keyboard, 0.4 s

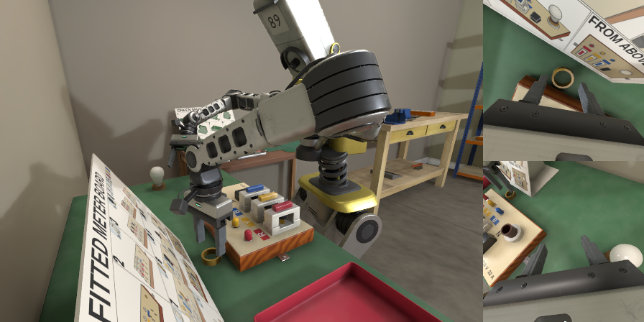R -234 265 833, -13 69 -71, -98 0 18, 66. L -78 339 463, 0 100 0, -74 0 68, 61. Base. Camera 1183, 0 29 96, 100 2 0

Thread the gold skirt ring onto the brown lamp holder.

L> d1 f13
